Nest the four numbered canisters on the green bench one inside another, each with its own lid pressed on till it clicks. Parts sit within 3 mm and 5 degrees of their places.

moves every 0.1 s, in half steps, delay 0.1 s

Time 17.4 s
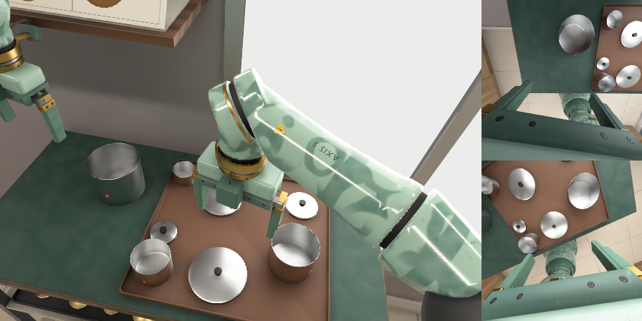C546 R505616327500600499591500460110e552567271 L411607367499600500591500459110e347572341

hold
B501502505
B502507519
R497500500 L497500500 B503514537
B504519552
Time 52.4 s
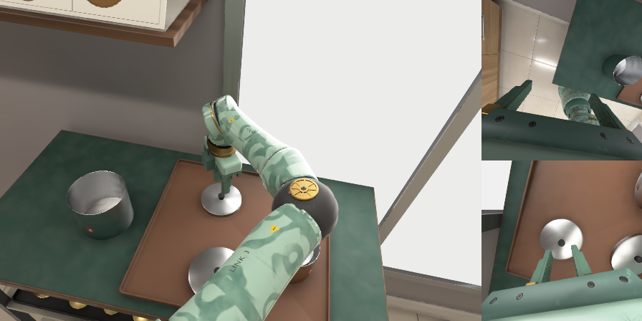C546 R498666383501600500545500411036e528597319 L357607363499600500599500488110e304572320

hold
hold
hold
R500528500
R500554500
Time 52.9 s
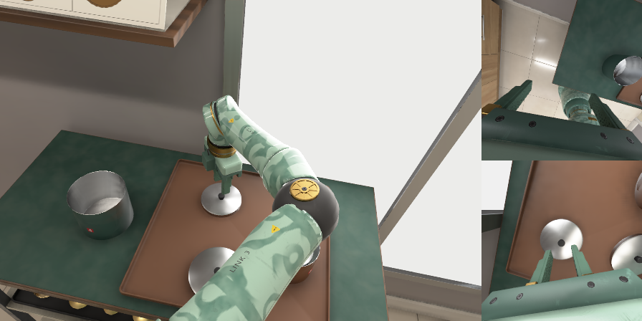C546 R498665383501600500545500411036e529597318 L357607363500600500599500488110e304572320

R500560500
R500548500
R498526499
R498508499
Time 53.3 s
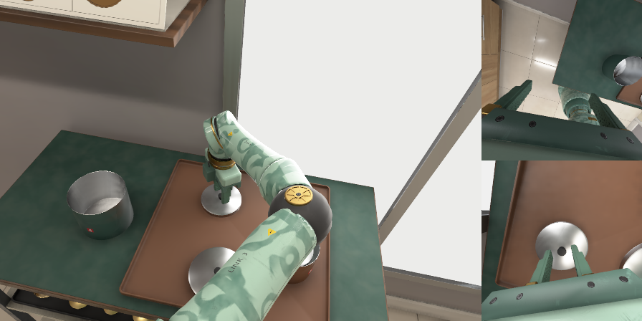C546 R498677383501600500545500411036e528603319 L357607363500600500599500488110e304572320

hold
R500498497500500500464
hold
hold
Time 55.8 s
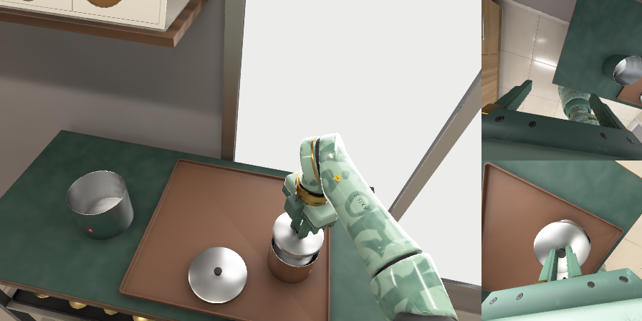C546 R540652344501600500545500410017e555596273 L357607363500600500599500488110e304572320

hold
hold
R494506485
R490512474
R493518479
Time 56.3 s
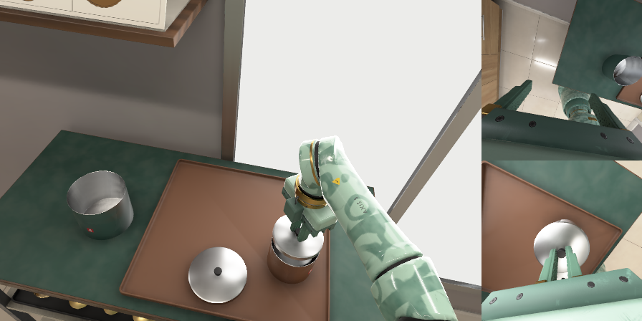C546 R539653342501600500545499411017e555596272 L357607363500600500599500488110e304572320

R499520492
R500522497
R500520500
R498518499
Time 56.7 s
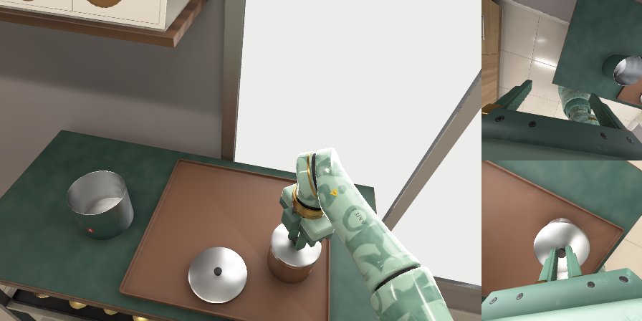C546 R539658341501600500545499411017e555598270 L357607363500600500599500488110e304572320

R498518499
R500520497
R500518497
hold
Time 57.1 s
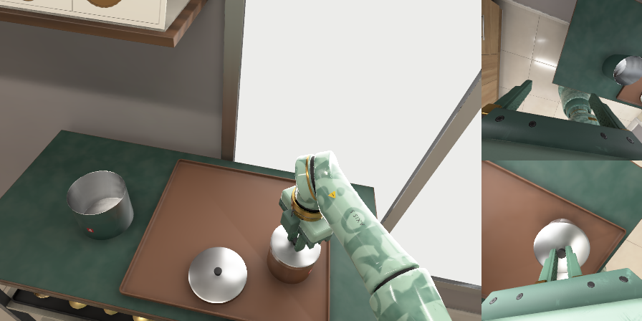C546 R539659341501600500544500410017e555598270 L357607363500600500599500488110e304572320

hold
R500504497
R500492497
R497472498
R490452500
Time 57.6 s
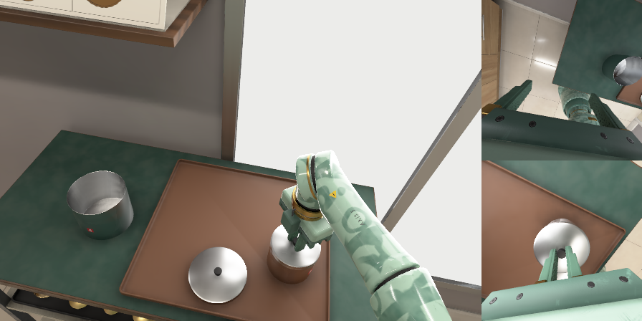C546 R539658341501600499545499410017e555599270 L358607364499600500599500488110e304572320

R471444505e497476510
R454446510e495472522
R439452513e492474532
R430462514e489478537
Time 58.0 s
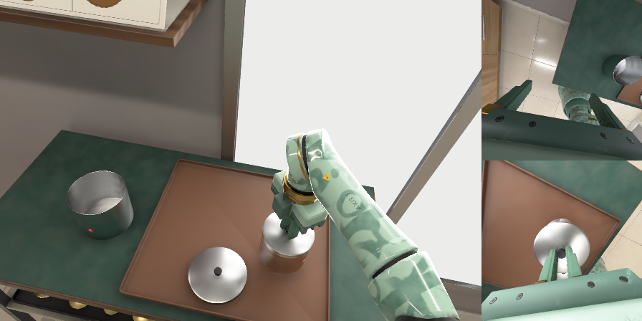C546 R532647342501600500544499410017e555595272 L357607363499600500599501488110e303571320

R425468517e486476540
R424472516e483476548
R424476516e481476546
R422480518
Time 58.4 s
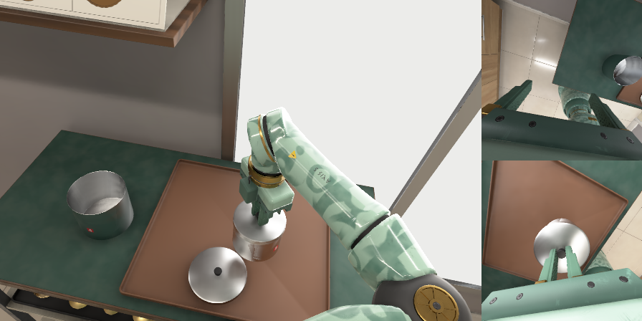C546 R516642346501600500544499410017e552590281 L357607363499600500599501488110e304572320

R424480516
R424480516
R424480516
R422482518
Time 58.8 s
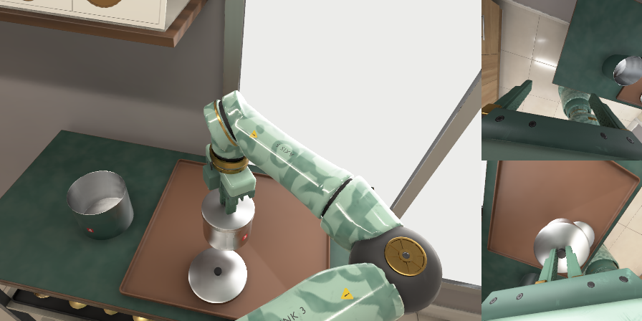C546 R500638349501600500544499410017e547585292 L357607363499600500599501488110e304572320

R422482518
R422480518
R422480518
R424482516
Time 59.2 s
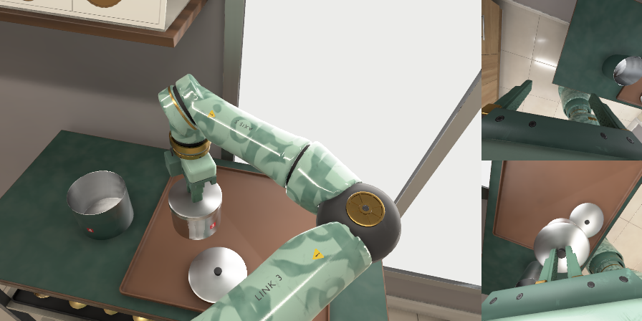C546 R483635353501600500544499410017e539582304 L357607363499600500599501488110e304572320

R424480516
R424480516
R422480518
R422482518
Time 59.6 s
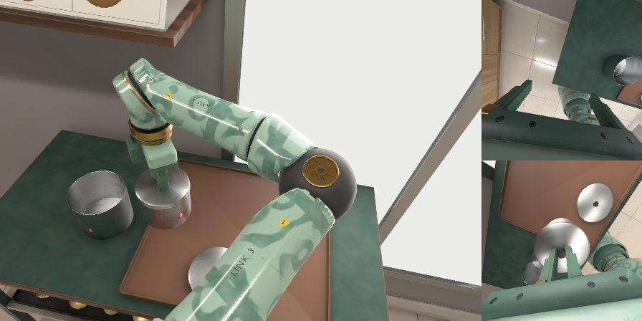C546 R466632357501600500544499410017e528578314 L357607363499600500599501488110e304572320

R422480518
R422480518
R422480518
R422482518
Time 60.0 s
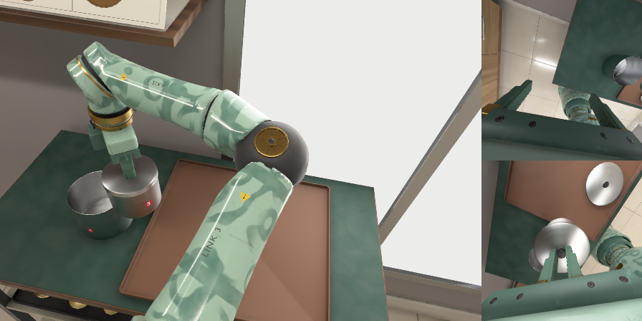C546 R449628361501600499544499410017e514576323 L357607363499600500599501488110e304572320

R424486516
R424490516
R426496516501500498500
R435502515
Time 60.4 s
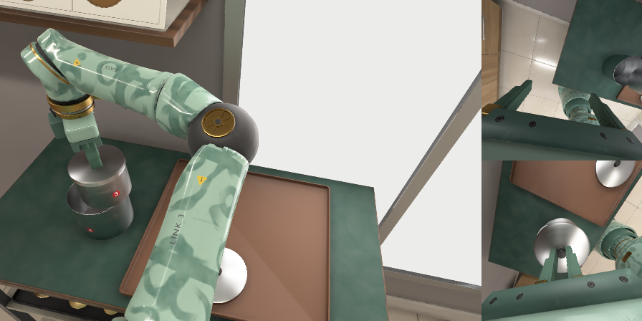C546 R433626364501600500544499410017e499574329 L357607363499600500599501488110e304572320

R457510509
R478514505
R493510502
hold
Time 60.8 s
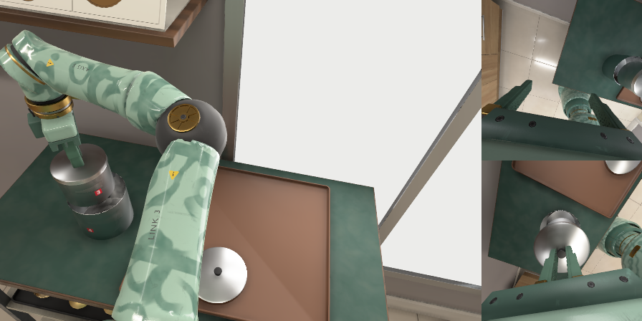C546 R425629366501600500544499410017e489575331 L357607363499600500599500488110e304572320

hold
hold
hold
R509504505
R517514508500500503500
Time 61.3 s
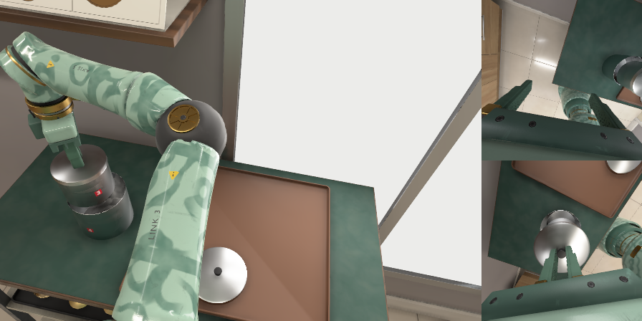C546 R425630366501600500544500410017e488576332 L357607363500600500599500488110e304572320

R513524506
R506528502
R500530500
R500532497
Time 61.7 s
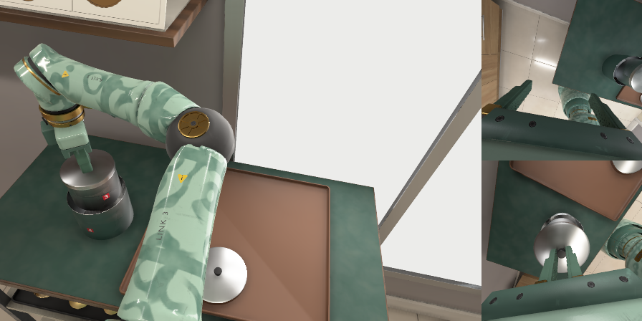C546 R427636368500600500544500410017e491579332 L357607363500600500599500488110e304572320

R500532497
R501532498
R500532500
R501532498
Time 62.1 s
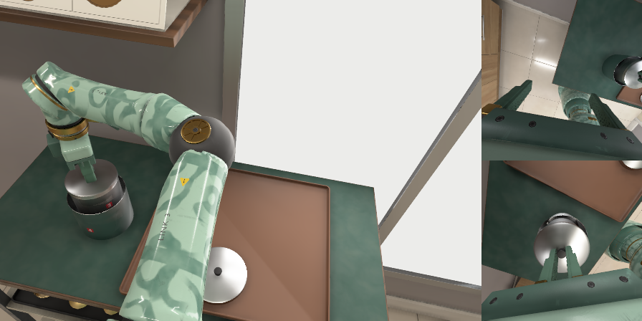C546 R427642368500600500545500410017e492584334 L357607363500600500599500488110e304572320

R500532497
R500530497
R498532499
R500530500
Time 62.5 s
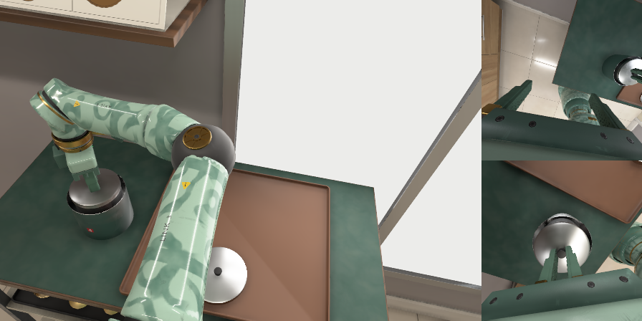C546 R427651368500600500545500410017e492588335 L357607363500600500599500488110e304572320

R501528498
R501522498
R501512498
hold
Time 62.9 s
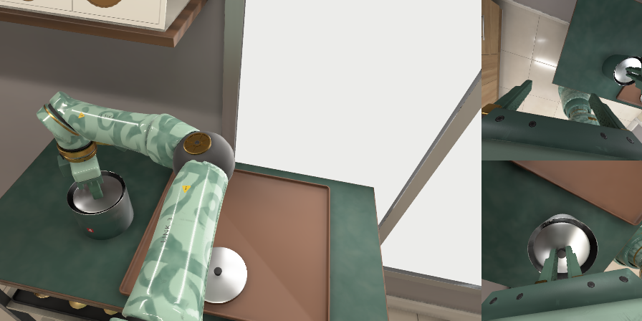C546 R427657368500600500545500410017e492592335 L357607363500600500599500488110e304572320

hold
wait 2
R500500497
R498502496
R498504496
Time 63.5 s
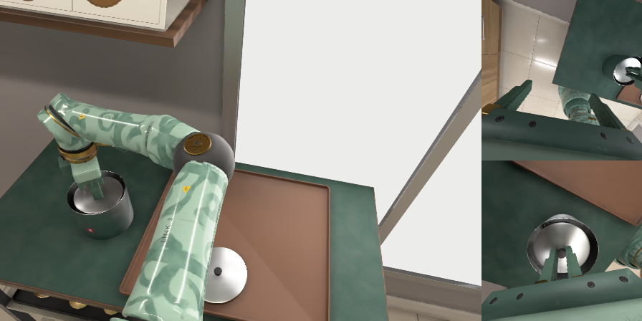C546 R427658368500600500545500410017e492593335 L357607363500600500599500488110e304572320

R500506497500500500520
hold
hold
hold
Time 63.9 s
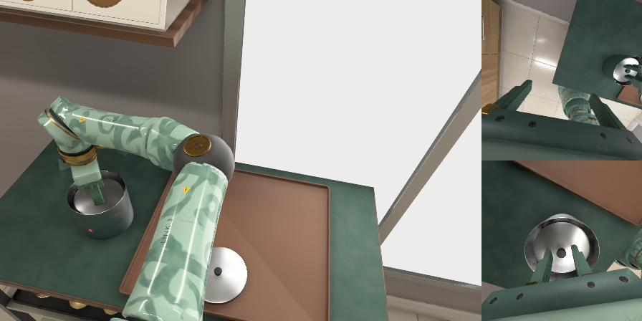C546 R427659367500600500545500410037e492593335 L357607363500600500599500488110e304572320

R500496497
R500474497
R501454498
R509454495
R523470487
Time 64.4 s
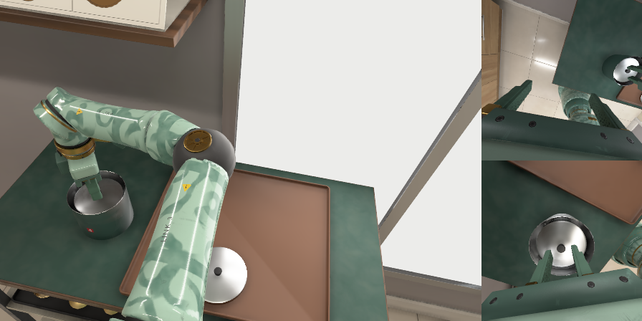C546 R427653367500600500544500410037e492590335 L357607363500600500599500488110e304572320

R548484474
R573496463
R589504455
R595508450
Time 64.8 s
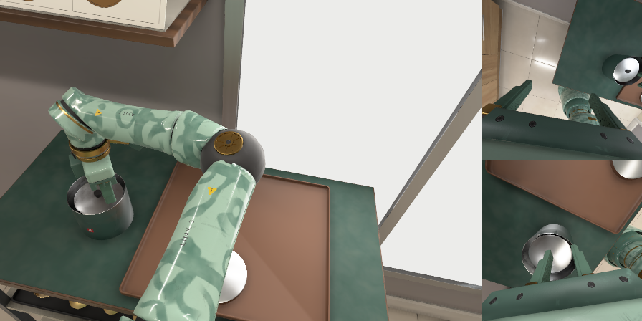C546 R439650361500600501545501410037e503587332 L357607363500600500599500488110e304572320

R598512447
R599514448
R599516448
R599516448
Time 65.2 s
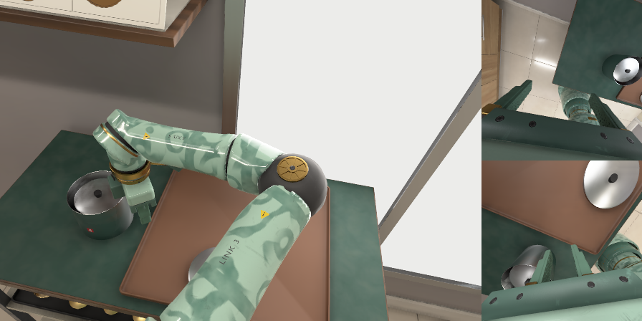C546 R459653351499600501544501410037e523588321 L357607363500600500599500488110e304572320

R599516448
R599516448500500497500
R599518448
R595522450
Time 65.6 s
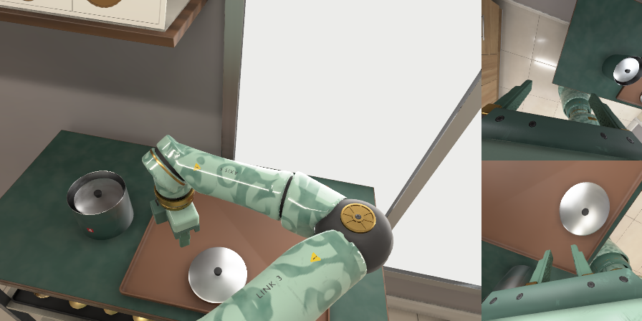C546 R480656341500600501544501410037e540591305 L357607363500600500599500488110e304572320

R583526456
R566528465
R542530479
R517528491
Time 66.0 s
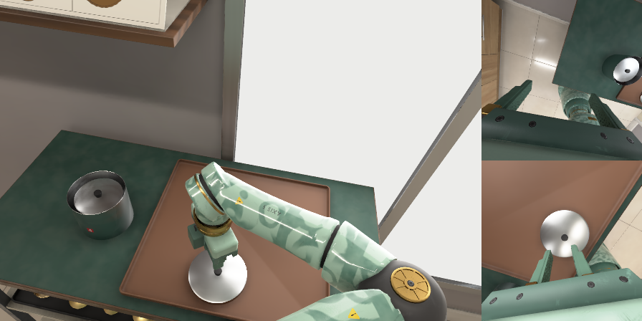C546 R496662332500600501544501410037e551595287 L357607363500600500599500488110e304572320

R504518498
hold
hold
hold
hold
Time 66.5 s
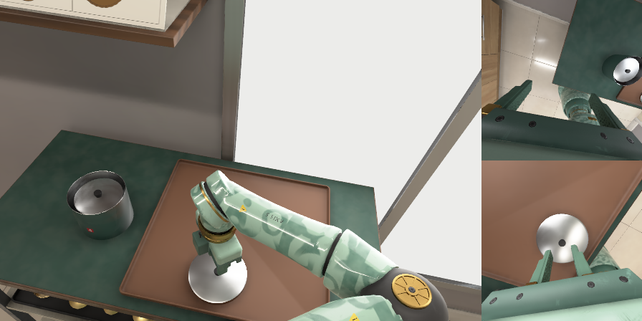C546 R498665332501600500544500410037e552597285 L357607363500600500599500488110e304572320

R501528498
R503554500
R503558500
R501546498
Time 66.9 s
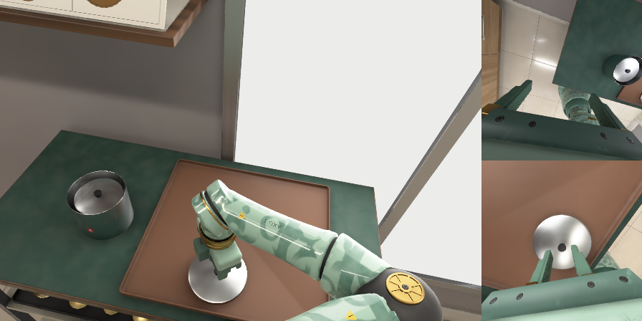C546 R498673332501600500544500410037e551599286 L357607363500600500599500488110e304572320

R500528497500500500500
hold
hold
R500500500500500500464
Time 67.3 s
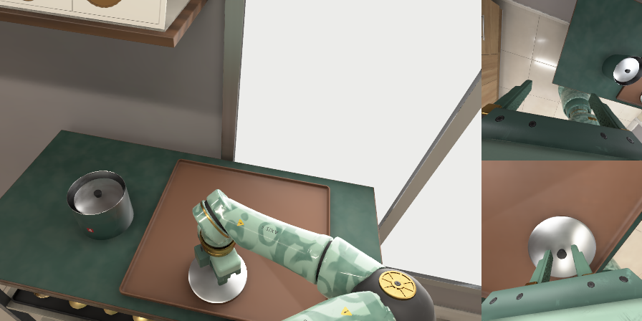C546 R498678332501600500545500410037e551602287 L357607363500600500599500488110e304572320

hold
hold
hold
R500494497
